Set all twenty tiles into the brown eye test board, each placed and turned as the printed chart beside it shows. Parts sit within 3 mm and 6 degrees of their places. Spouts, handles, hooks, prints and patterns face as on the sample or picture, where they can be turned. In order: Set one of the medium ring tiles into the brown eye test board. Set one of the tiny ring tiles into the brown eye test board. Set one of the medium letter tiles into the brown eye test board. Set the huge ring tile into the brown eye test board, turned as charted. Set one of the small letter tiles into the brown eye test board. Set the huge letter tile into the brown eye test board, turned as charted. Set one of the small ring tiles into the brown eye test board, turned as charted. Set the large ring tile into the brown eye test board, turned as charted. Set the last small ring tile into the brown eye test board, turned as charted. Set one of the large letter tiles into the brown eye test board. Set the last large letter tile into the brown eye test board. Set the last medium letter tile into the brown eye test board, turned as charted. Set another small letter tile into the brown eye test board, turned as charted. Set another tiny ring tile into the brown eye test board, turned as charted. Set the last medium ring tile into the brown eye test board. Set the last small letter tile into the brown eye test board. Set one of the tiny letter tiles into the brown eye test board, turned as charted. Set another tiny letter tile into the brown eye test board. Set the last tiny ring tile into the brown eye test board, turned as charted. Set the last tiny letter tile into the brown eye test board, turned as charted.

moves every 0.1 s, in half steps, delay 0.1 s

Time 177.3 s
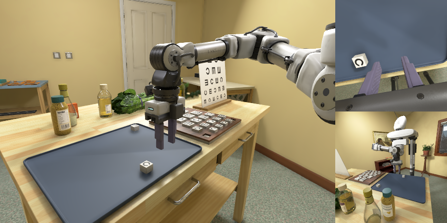C516 R496560362500600501564500577039e568490411

R456510455
R477508477
R491504493
hold
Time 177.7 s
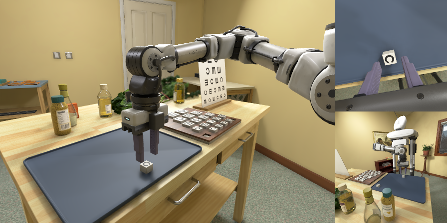C516 R488562354500600501564500577039e558490409

R500500500
hold
hold
R500516500
R500530500
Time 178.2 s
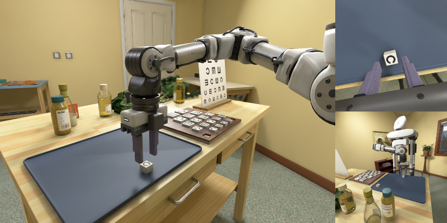C516 R488563354499600501564500577039e558491409

R500536498
R500528498
R500516500500498500500
hold
